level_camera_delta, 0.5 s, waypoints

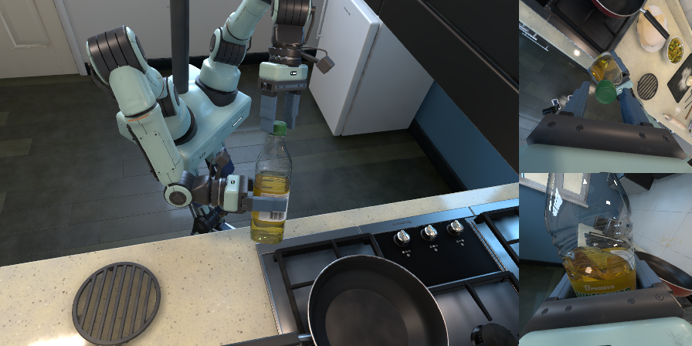R 100 649 481, 100 -1 -3, -3 -47 -88, 81. L 81 504 560, -1 88 -47, -74 -32 -59, 56. Camera 1702, 6 76 64, 100 -8 0

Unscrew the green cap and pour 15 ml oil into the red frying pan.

R500499501500500500497 L500501499500500500494
